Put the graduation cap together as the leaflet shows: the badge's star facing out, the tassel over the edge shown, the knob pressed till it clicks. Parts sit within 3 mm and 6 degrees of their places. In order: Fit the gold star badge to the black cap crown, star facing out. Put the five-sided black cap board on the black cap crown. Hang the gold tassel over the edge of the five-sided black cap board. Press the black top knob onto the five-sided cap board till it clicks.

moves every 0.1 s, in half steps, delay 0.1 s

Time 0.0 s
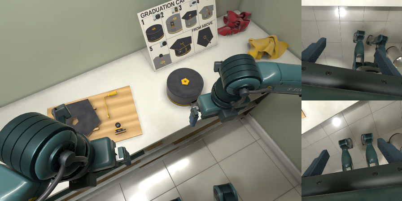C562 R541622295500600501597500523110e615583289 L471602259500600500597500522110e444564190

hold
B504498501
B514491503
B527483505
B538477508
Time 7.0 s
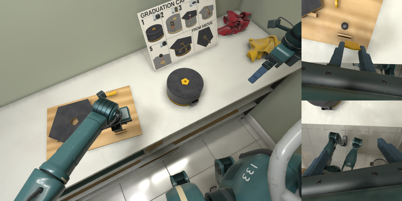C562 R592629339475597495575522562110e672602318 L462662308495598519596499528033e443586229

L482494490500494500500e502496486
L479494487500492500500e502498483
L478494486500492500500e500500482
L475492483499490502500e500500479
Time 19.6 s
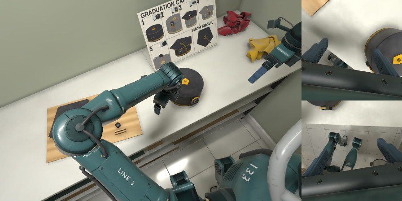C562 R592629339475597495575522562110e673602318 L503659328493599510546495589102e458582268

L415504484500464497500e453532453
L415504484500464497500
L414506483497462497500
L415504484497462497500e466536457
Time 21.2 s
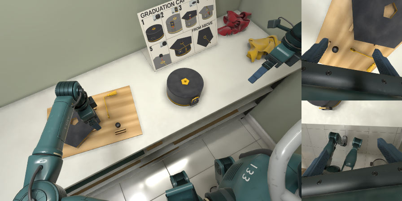C562 R592629339475597495575522562110e673602318 L425663313499600500434499575102e440601240

L424536487500468497500
L443550490498476499500
L470552495500488500500e501512514
L493540499502496501500e500506506
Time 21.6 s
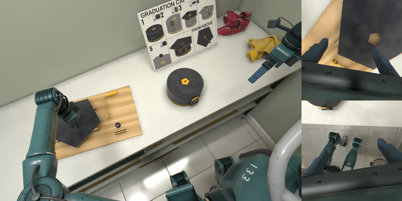C562 R592629339475597495575522562110e673602318 L413673311501600499422501562102e440605243

L500518500
L500504500
hold
hold
L498522499
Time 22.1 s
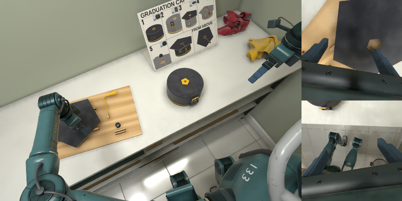C562 R592629339475597495575522562110e672602318 L412675311500600500421500562102e440605243

L495544496501498498500
L497546497
L498534499
L500516500
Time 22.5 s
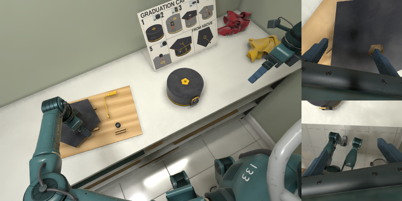C562 R592629339475597495575522562110e672602318 L412683311501600500421501561102e440608244

L500504500
hold
L500500500500500500476
hold
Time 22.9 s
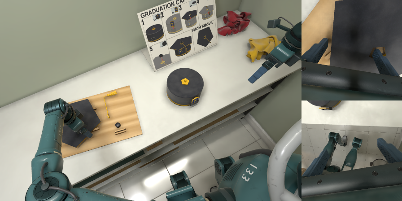C562 R592629339475597495575522562110e672602318 L412685311501600500421500561095e440608244

L500502500
hold
hold
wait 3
L500478500
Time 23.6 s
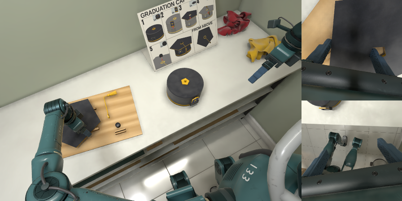C562 R592629339475597495575522562110e672602318 L412685311501600501421500561087e440608244

L502452501
L510434504
L519432506
L526442507
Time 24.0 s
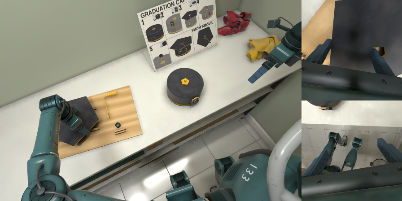C562 R592629339475597495575522562110e672602318 L413674311501600501421500561087e439605242

L527460508
L519480506
hold
hold
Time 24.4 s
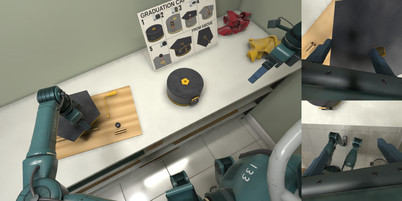C562 R592629339475597495575522562110e672602318 L418667313501600500421501561087e440603241

L500498500
L504498501
L525498508
L549496517502498501500
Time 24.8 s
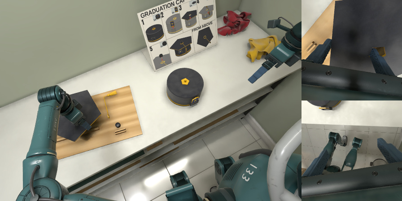C562 R592629339475597495575522562110e672602318 L420666313501600500421501561087e440603241

L575490523500496503500
L593488528500496500500
L601490530500496500500
L603490532500496500500e512480532
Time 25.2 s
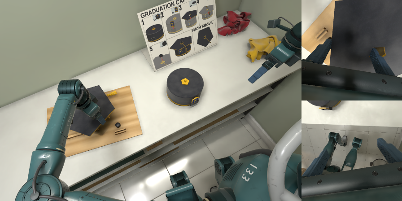C562 R592629339475597495575522562110e672602318 L439664319500600500419500558087e441601245

L603490532500496500500e515476537
L603488532500496500500e518480543
L600490532501496498500e522482548
L600488532501496498500
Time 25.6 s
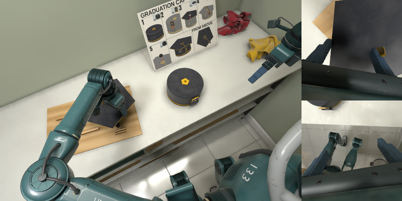C562 R592629339475597495575522562110e672602318 L462662326500600500417500556087e445596254

L603488532500496500500
L603490532500496500500
L601490530500496500500
L601490530500496500500e545482558
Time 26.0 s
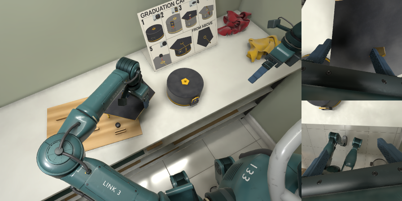C562 R592629339475597495575522562110e672602318 L487659334500600500415500553087e452593267

L601488533e552480559
L601488533503496500500e556482557
L601490530e560486556
L601488530500496500500
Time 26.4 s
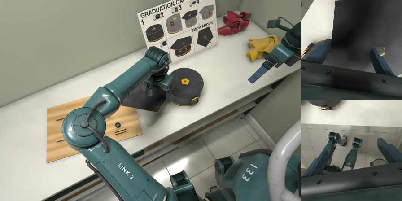C562 R592629339475597495575522562110e672602318 L510657341500600500414500551087e465589280

L601488533500496500500
L601490533502496501500
L603488532503496500500
L601490530501496498500
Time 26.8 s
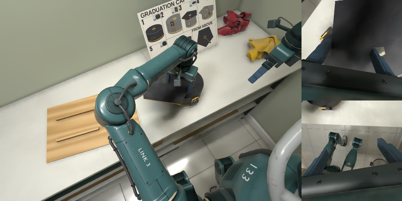C562 R592629339475597495575522562110e672602318 L530655347500600500412500548087e481588291

L593500528500496500500
L577514525
L549530517503498500500
L520538507
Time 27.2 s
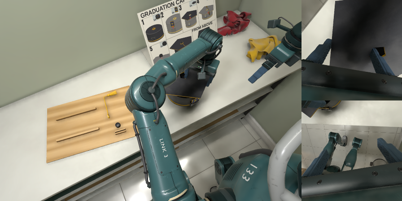C562 R592629339475597495575522562110e672602318 L546658353499600500411500546087e496591298

L504526501
hold
hold
hold
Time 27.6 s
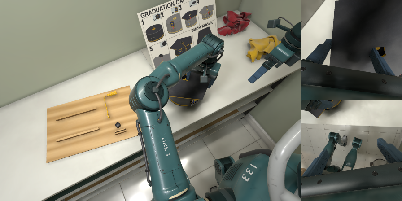C562 R592629339475597495575522562110e672602318 L547661353500600500411500546087e496593299

L498510499
L500522497500502500500
L500522497e502502501
L500516497
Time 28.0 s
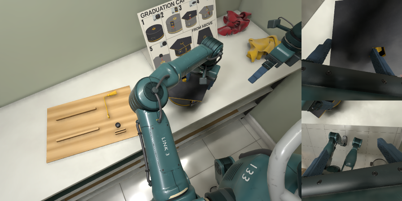C562 R592629339475597495575522562110e672602318 L547664352500600500411500546087e496594299

L501514498
L500516500500500500514
L500508500500500500503
L500502500
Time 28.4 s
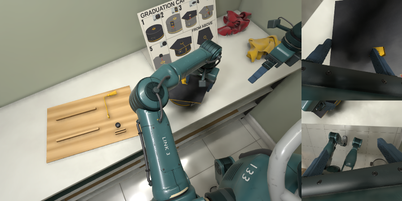C562 R592629339475597495575522562110e673602318 L547667352500600500411500546092e496595299

hold
hold
hold
hold
L500484500
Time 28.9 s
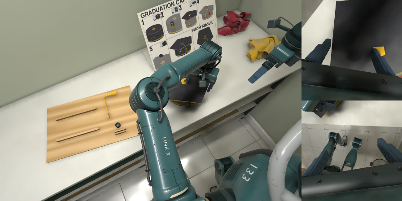C562 R592629339475597495575522562110e673602318 L547667352500600500411500546090e496595299

L500464500
L500448500
L493442499500498500460
L464448492498492499460
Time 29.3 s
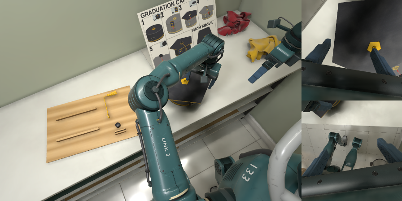C562 R592629339475597495575522562110e673602318 L546655352500600500411500545085e496590298

L432464483498486499460
L409488479498480499460
L401506477498478499460
L398514477497478500461
